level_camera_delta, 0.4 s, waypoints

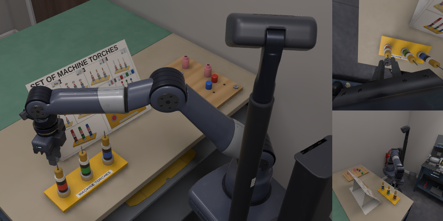R -335 955 833, -1 100 0, 25 0 97, 21. Base. Camera 1147, 0 67 74, 100 0 0

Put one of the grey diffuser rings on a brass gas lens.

R501504500501500500479 B500500500
